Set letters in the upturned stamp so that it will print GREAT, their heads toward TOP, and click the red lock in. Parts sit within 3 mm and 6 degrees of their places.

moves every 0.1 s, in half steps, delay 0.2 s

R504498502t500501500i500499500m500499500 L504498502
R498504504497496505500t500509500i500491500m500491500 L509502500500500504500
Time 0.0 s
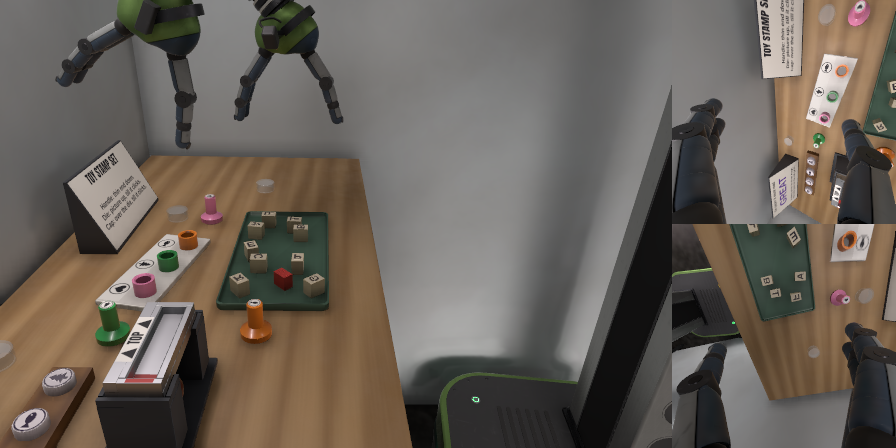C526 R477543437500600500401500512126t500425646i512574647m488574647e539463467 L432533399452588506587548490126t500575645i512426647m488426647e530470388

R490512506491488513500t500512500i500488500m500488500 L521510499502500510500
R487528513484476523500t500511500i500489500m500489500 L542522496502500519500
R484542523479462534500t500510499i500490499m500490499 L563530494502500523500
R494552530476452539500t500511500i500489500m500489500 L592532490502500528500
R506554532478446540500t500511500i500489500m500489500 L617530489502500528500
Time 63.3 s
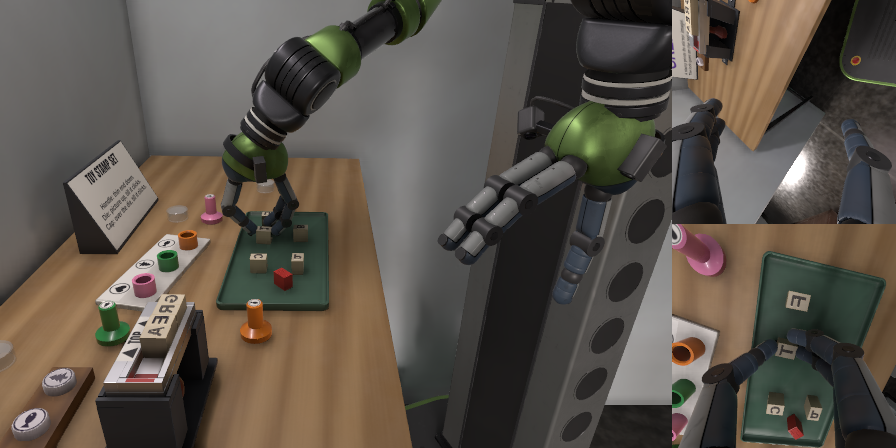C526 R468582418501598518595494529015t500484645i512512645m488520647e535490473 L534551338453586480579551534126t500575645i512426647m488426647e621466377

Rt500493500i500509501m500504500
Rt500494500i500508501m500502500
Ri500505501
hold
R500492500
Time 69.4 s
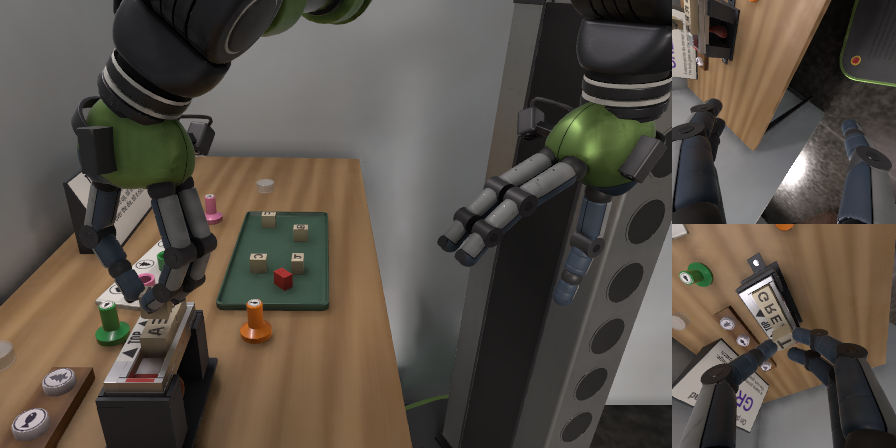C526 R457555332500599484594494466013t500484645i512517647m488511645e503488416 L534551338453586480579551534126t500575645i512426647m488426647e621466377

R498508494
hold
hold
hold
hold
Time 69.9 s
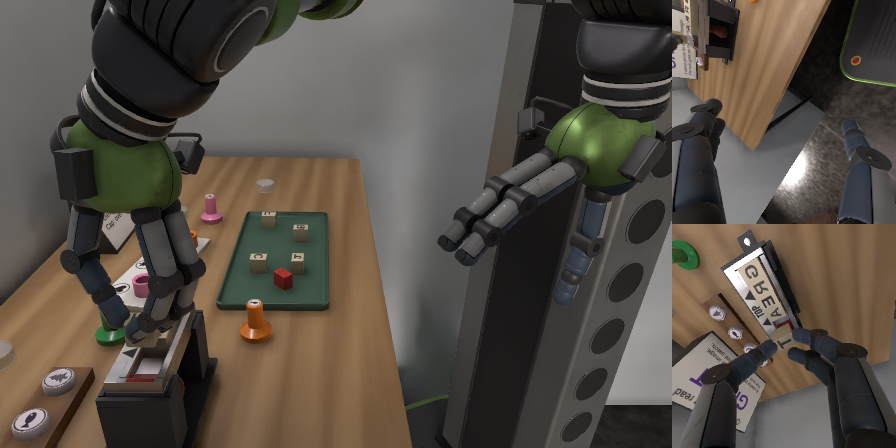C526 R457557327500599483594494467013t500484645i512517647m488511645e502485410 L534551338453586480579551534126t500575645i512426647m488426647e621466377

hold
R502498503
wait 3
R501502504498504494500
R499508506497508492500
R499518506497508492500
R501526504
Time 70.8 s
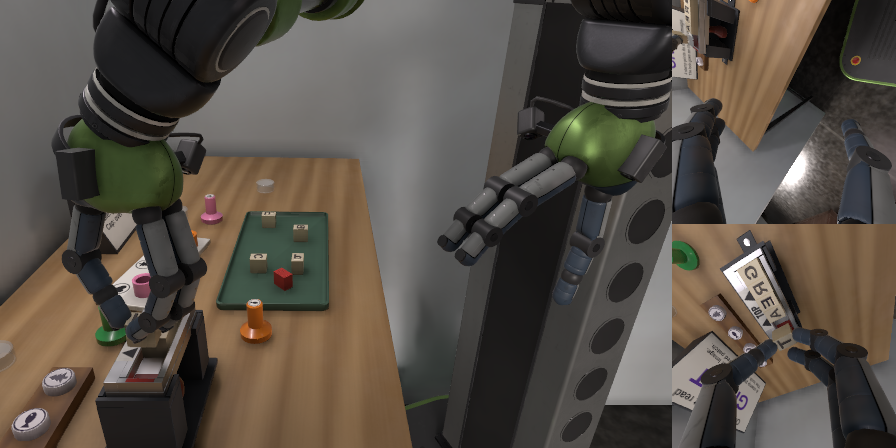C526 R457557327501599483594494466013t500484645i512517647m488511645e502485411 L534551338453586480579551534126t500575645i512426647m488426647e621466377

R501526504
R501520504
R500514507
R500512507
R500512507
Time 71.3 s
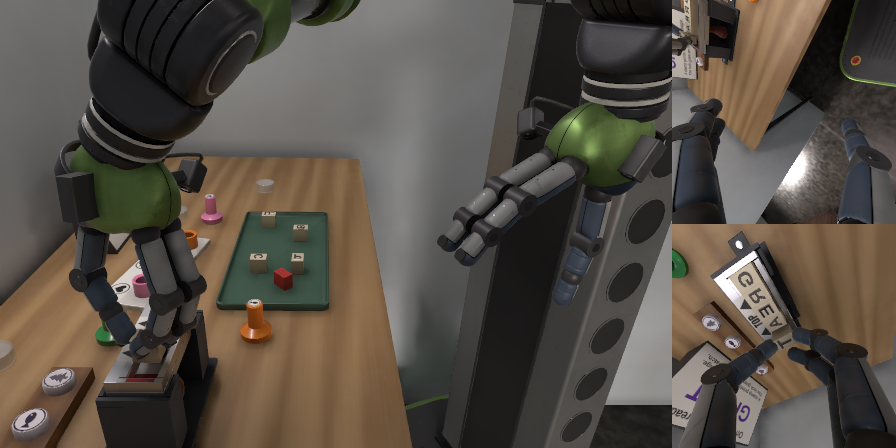C526 R457561328503598482592490463013t500484645i512517647m488511645e501485410 L534551338453586480579551534126t500575645i512426647m488426647e621466377

R500512507
hold
hold
hold
Rt500502500i500494498
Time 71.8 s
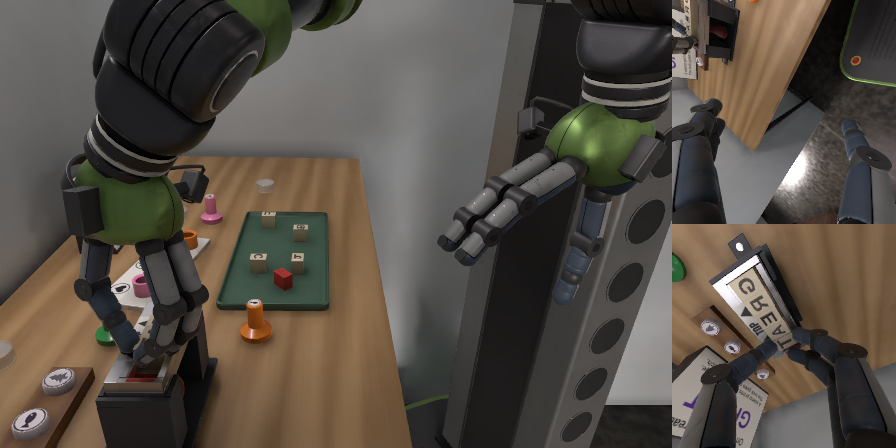C526 R457564329503598482592490463013t500484645i512517647m488511645e501485410 L534551338453586480579551534126t500575645i512426647m488426647e621466377

Rt500501500i500498499
Rt500499500i500501500m500501500
Rt500498500i500502500m500502500
Rt500497500i500503500m500504500
Rt500496500i500504500m500505500
Rt500493500i500506500m500511501
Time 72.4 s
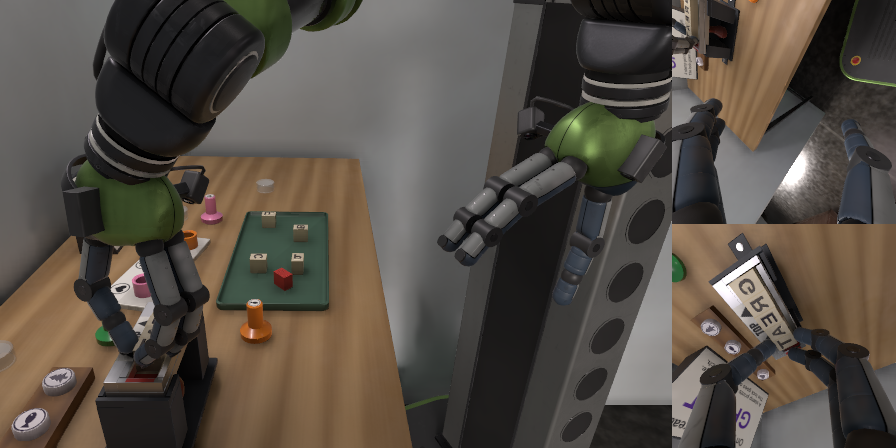C526 R457564329503598482592490463016t500482645i512519647m488512645e501485410 L534551338453586480579551534126t500575645i512426647m488426647e621466377

Rm500510501
Rm500508501
Rt500497501m500505501
R501496502
R501484502t500498501
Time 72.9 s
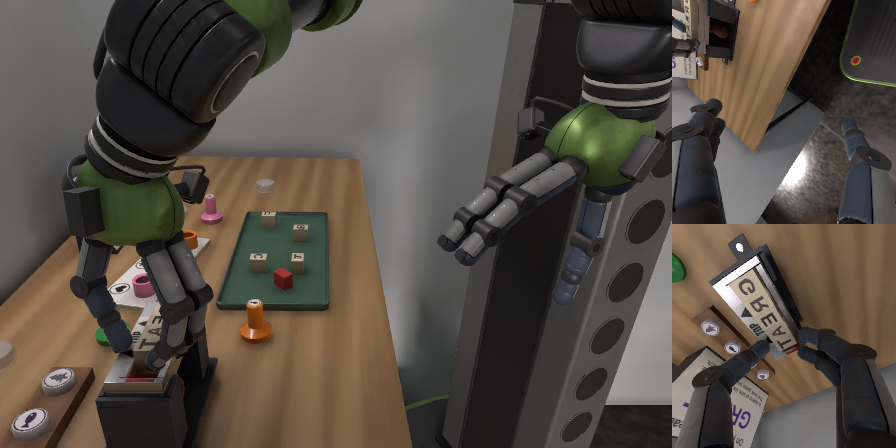C526 R457564329503598482592490463032t500475645i512525647m488523646e501485410 L534551338453586480579551534126t500575645i512426647m488426647e621466377

R501470504
R506456516500504500500
R512450533497512499500t500501500
R524458564496524501500t500505498i500497499m500497499
R534470593492536503500t500503500i500497500m500498500
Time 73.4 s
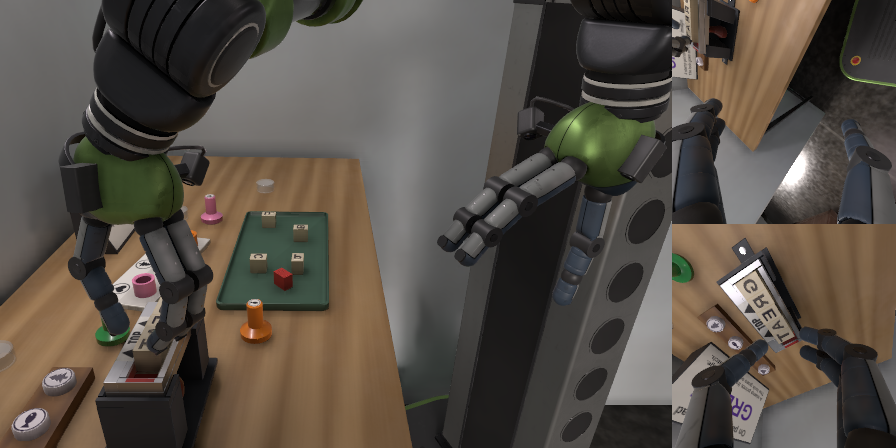C526 R457559330503598482592490462034t500474646i512525647m488525647e501486412 L534551338453586480579551534126t500575645i512426647m488426647e621466377

R545484621491546504500t500504499i500497500m500498500
R552492639490552507500t500505498i500496499m500496499
R554500649490556507500t500499500i500499500m500499500
R555502651490558507500i500501500
R553510643491556508500m500501501
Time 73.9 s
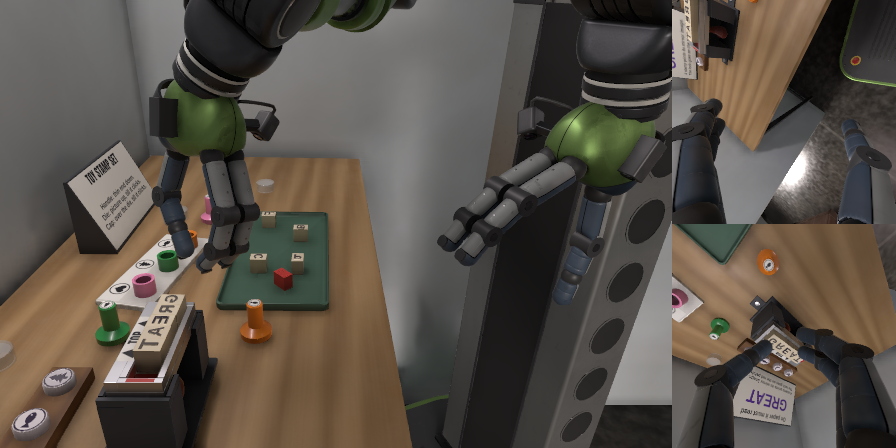C526 R465554352494597476577489437025t500479644i512521646m488522646e510493433 L534551338453586480579551534126t500575645i512426647m488426647e621466377

R550518632493552507500
R539542609494542506500
R530564584496534505500
R518578553499522503500
R511580531501512502500
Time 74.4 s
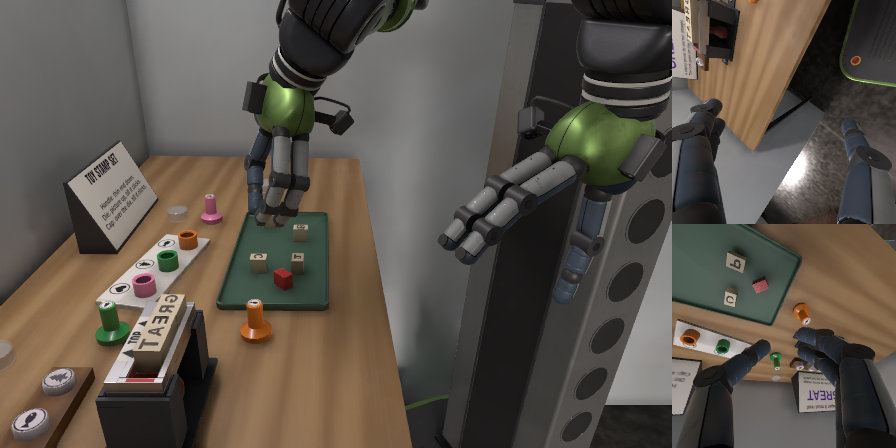C526 R476558380478594474548488413029t500476645i512523646m488522647e519495460 L534551338453586480579551534126t500575645i512426647m488426647e621466377

R507566514500506500500
R502548506
R501530502
R500518500
hold
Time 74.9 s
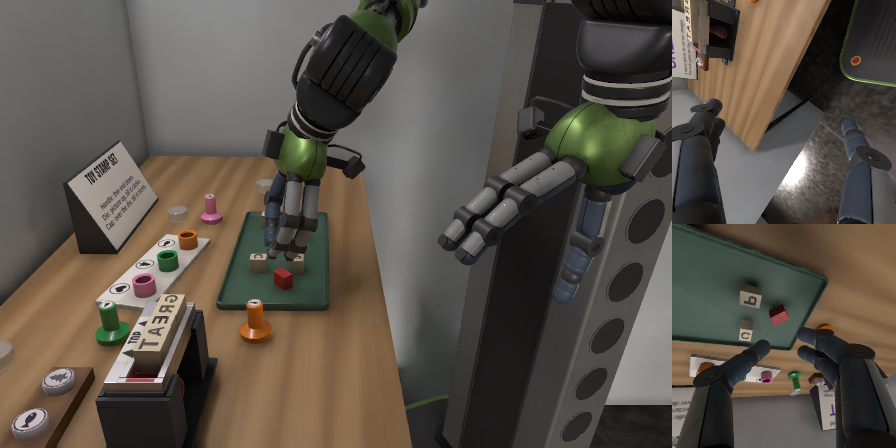C526 R478572386475594476541488410029t500476645i512523646m488522647e519494464 L534551338453586480579551534126t500575645i512426647m488426647e621466377

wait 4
R500500500
R499502498
hold
hold
hold
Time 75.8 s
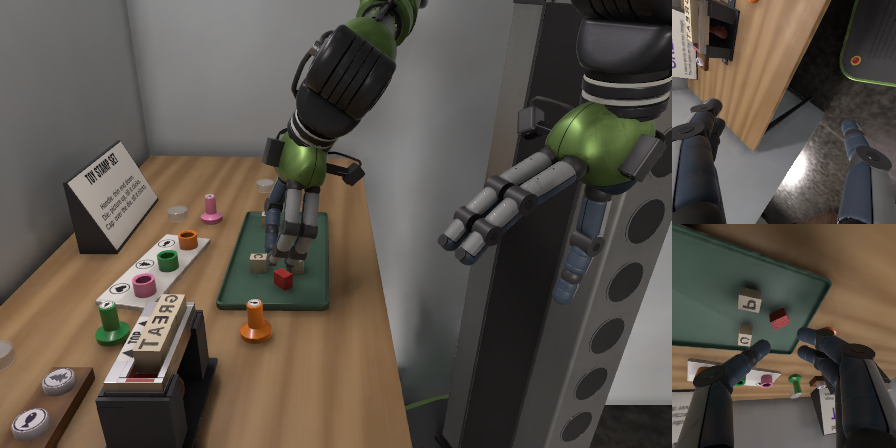C526 R478574386475594476541488410029t500476645i512523646m488522647e519494463 L534551338453586480579551534126t500575645i512426647m488426647e621466377

R504510502500504500500
R506520506503508501500
R506530506
R504534502
R503530501
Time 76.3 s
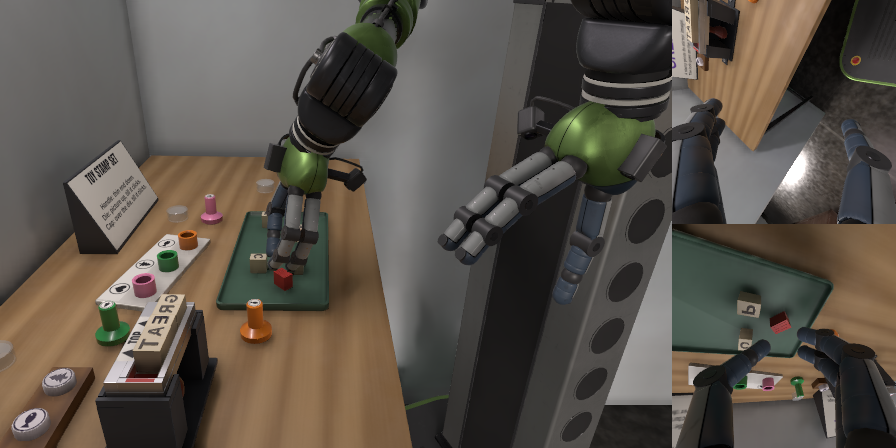C526 R478576386474594477538488408029t500476645i512523646m488522647e519494462 L534551338453586480579551534126t500575645i512426647m488426647e621466377

R500522500t500504500i500497500m500495500
Ri500496500
Rt500504500i500496500m500495500
Rt500504500i500496500m500496500
Rt500504500i500496500m500497500
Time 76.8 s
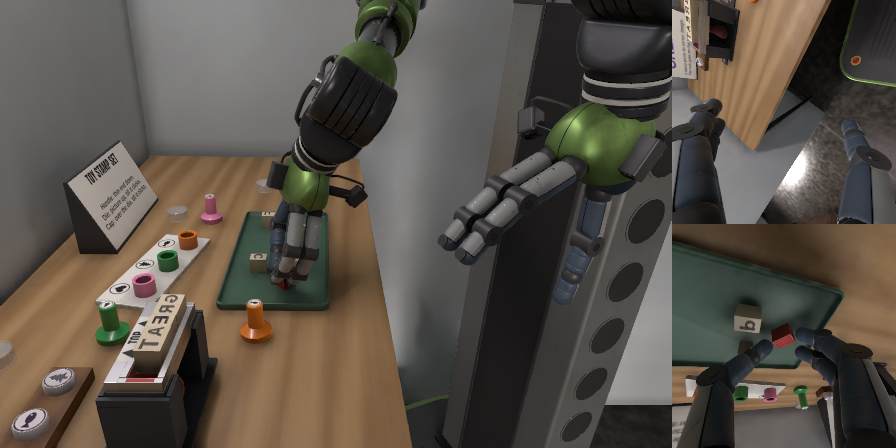C526 R479582386474594478538489408023t500479645i512520646m488519647e518495460 L534551338453586480579551534126t500575645i512426647m488426647e621466377

R500500500t500502500i500499500
Rt500505498i500496499m500496498
Rt500505498m500495498
R500498500t500506498i500494498m500495498
R500484500t500504499
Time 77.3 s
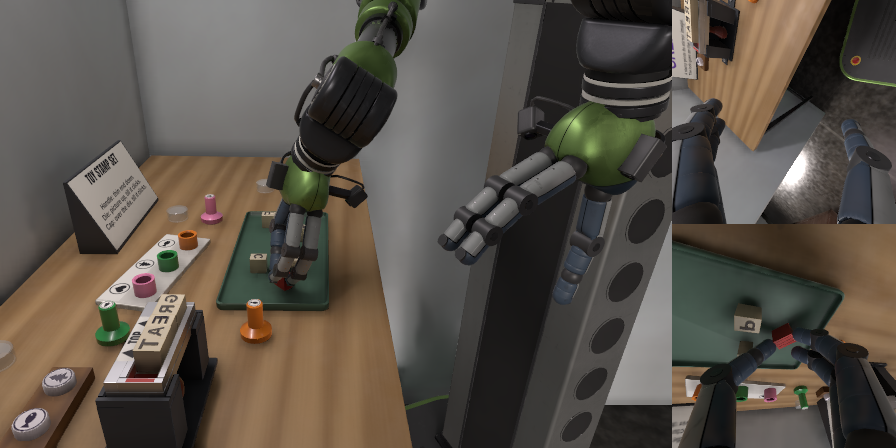C526 R479582386474594478538489408016t500483645i512518646m488514646e518495460 L534551338453586480579551534126t500575645i512426647m488426647e621466377

R500466500
R498436497m500499500
R496414491500496500500
R490394475500490500500
R485392457500482500500
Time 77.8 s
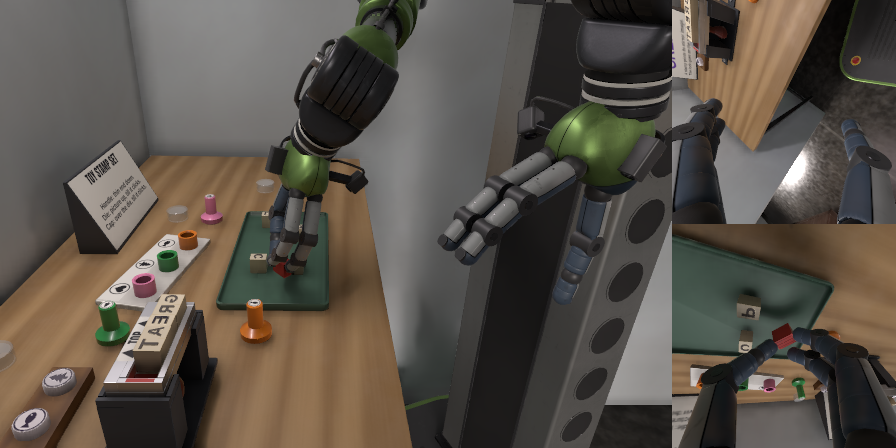C526 R478574386474594478538489408013t500484645i512518646m488510645e518494461 L534551338453586480579551534126t500575645i512426647m488426647e621466377

R476408432500474500500
R468434409500464500500
R456464385500454500500
R451484366500446500500
R447494357498442501500
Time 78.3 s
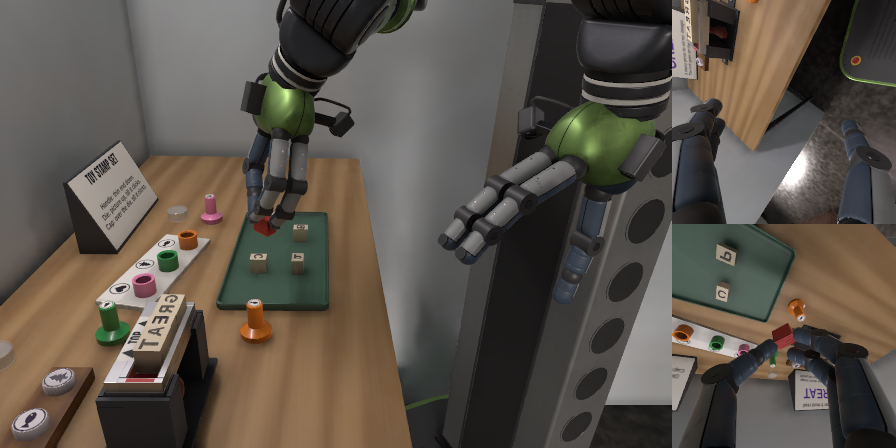C526 R474555373479594474554489416013t500484645i512518646m488510645e518495457 L534551338453586480579551534126t500575645i512426647m488426647e621466377

R448498354498440501500
R450500360498442501500
R452500368498446501500
R461502389498454501500
R469504410497464499500
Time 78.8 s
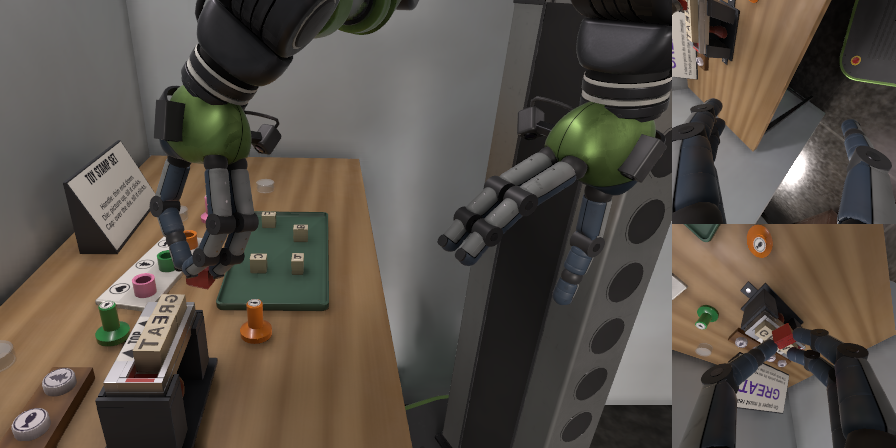C526 R463554342492594468584489447013t500484645i512518646m488510645e511494434 L534551338453586480579551534126t500575645i512426647m488426647e621466377

R479508440499474498500
R486508461499484498500
R494508480498490501500
R498506489
R499504498
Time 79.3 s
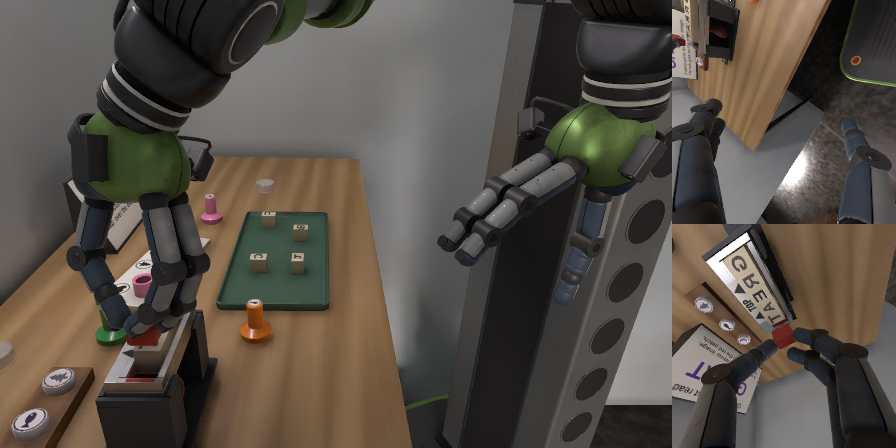C526 R457556326501594467594488467013t500484645i512518646m488510645e504489419 L534551338453586480579551534126t500575645i512426647m488426647e621466377

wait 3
R501500502i500493498
hold
R500502500501506494500
R497506499502510492500
R497516499502510492500
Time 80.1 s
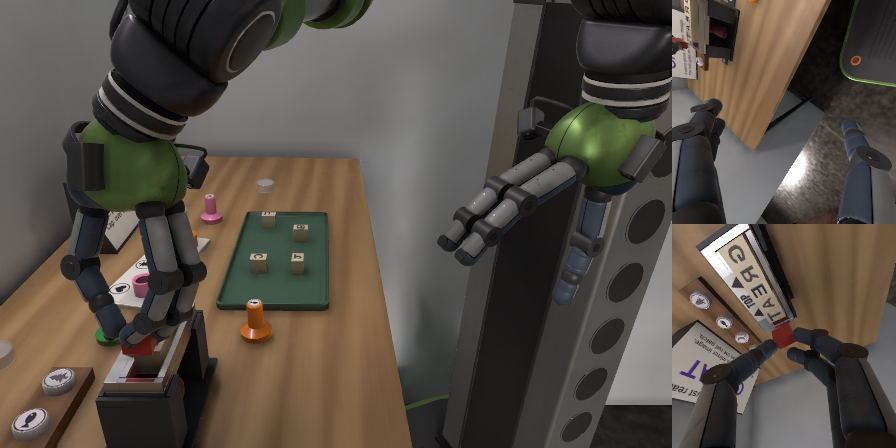C526 R457557325500594466594488469013t500484645i512518646m488510645e504488418 L534551338453586480579551534126t500575645i512426647m488426647e621466377

R498524501
R501526504
R500520507
R500516507
R500514507
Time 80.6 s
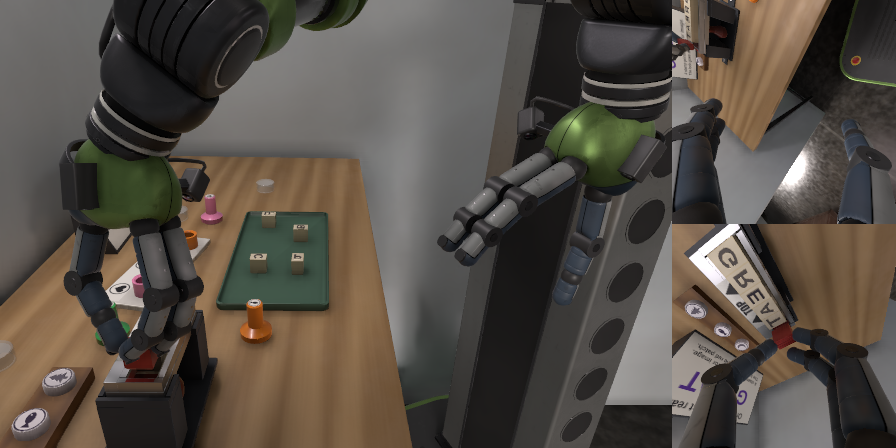C526 R457560324503594467592485464013t500484645i512517646m488510645e502487415 L534551338453586480579551534126t500575645i512426647m488426647e621466377

R501512504
R501510502
hold
hold
hold
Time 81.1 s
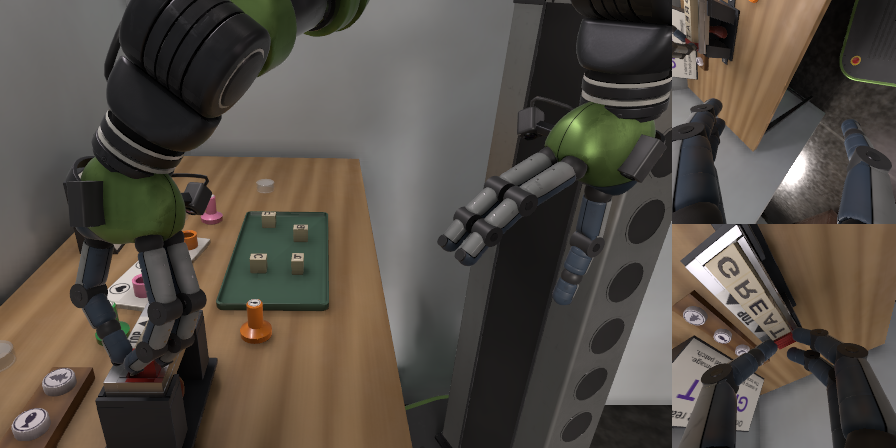C526 R457564325503594467592485464013t500484645i512517646m488510645e502487415 L534551338453586480579551534126t500575645i512426647m488426647e621466377

hold
hold
R501498504
hold
hold
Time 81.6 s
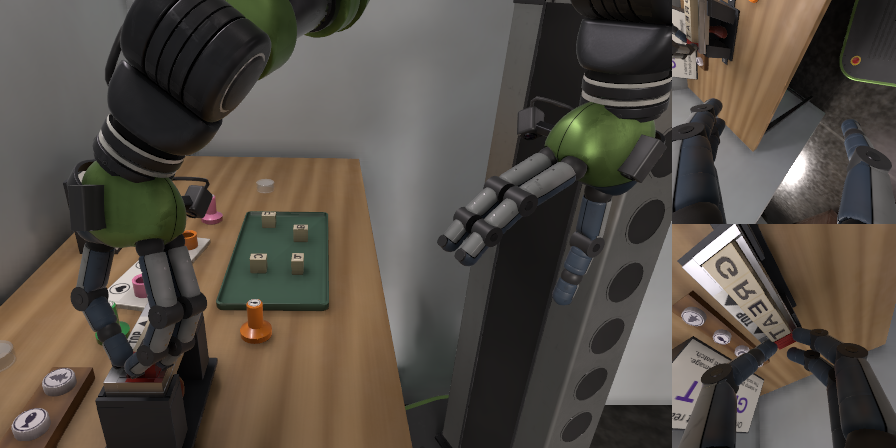C526 R457564325503594467592485464013t500484645i512517646m488510645e502487415 L534551338453586480579551534126t500575645i512426647m488426647e621466377

hold
hold
Rt500502499i500494498
Rt500501500i500498499
Rt500499500i500501500m500501500
Rt500498500i500502500m500502500
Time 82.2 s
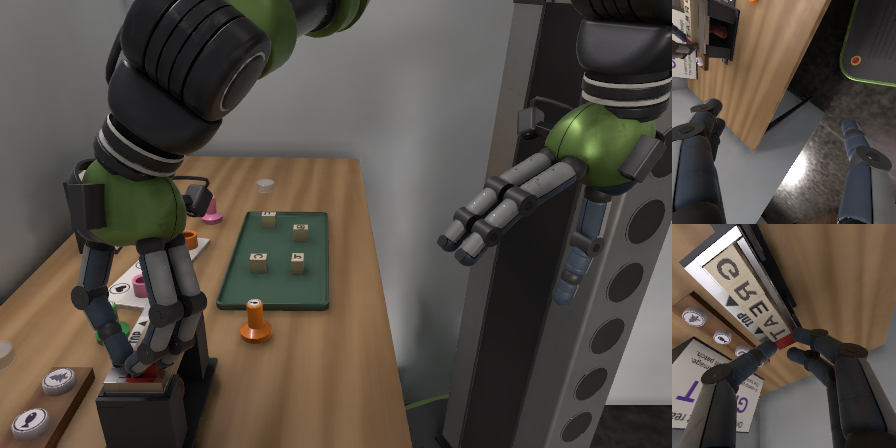C526 R457564325503594467592485464013t500484645i512517646m488510645e502487415 L534551338453586480579551534126t500575645i512426647m488426647e621466377

Rt500497500i500503500m500504500
Rt500496500i500504500m500505500
Rt500494500i500505500m500510501
Ri500503500m500509501
Rm500508501
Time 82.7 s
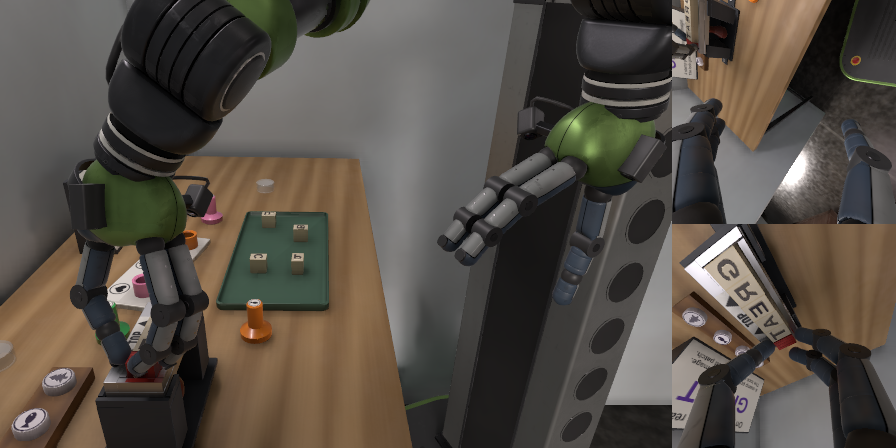C526 R457564325503594467592485464019t500481645i512521647m488513645e502487415 L534551338453586480579551534126t500575645i512426647m488426647e621466377

Rt500498501m500504501
R501496502
R501484502m500501501
R501472502502500499500
R509468499506498498500
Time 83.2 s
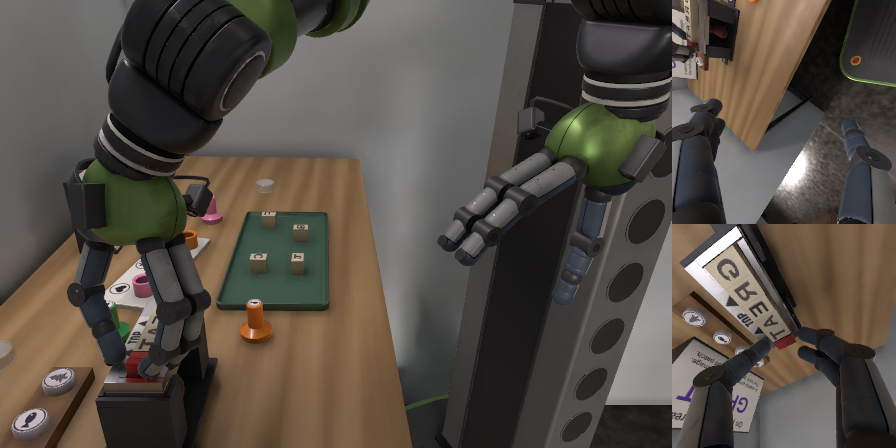C526 R457564325503594467592485464030t500476645i512523647m488523646e502487415 L534551338453586480579551534126t500575645i512426647m488426647e621466377

R519472497515494497500
R530482494521490495500
R533492492524488496500
R527504494519492497500
R518514498513494498500
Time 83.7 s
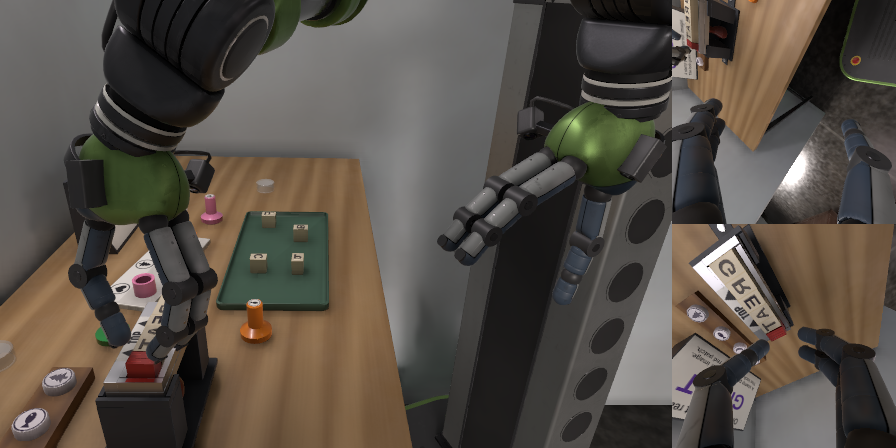C526 R459559325505596474593486465031t500475646i512523647m488523647e502486413 L534551338453586480579551534126t500575645i512426647m488426647e621466377

R508520502506498498500
R504520502
R501518502
R502524503
R501528502
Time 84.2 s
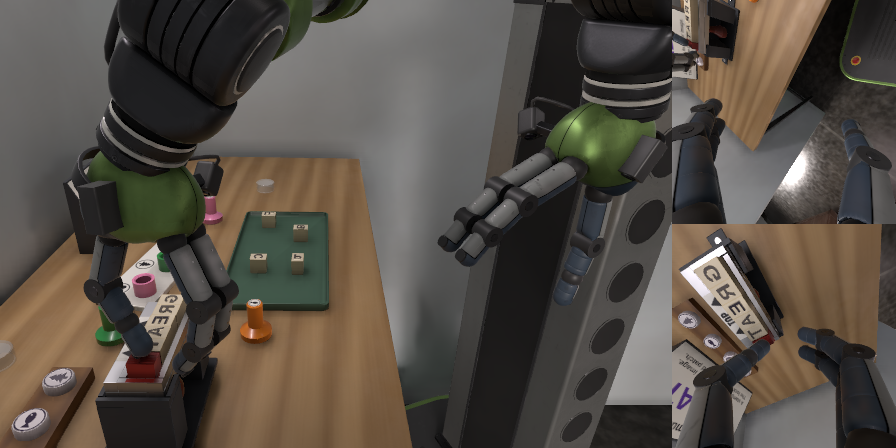C526 R463561324507598483594488468030t500476645i512523647m488523647e502483407 L534551338453586480579551534126t500575645i512426647m488426647e621466377

R503532501
Rt500497502
R506530501t500495503
Rt500494503
Rt500493503
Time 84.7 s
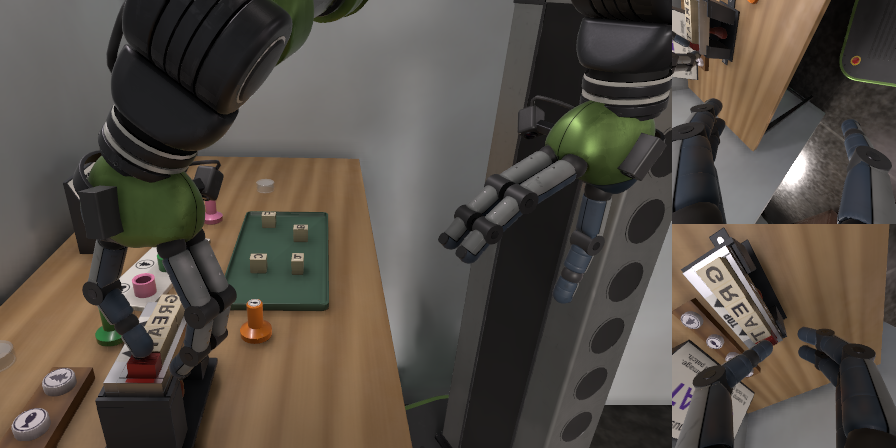C526 R462562324505598483594489467027t500479643i512523647m488523647e501483406 L535551339453586480579551533126t500575645i512426647m488426647e621466377

Rt500493504
R506526501t500492504
R506512501
R503496501t500491504
R496490501t500492504
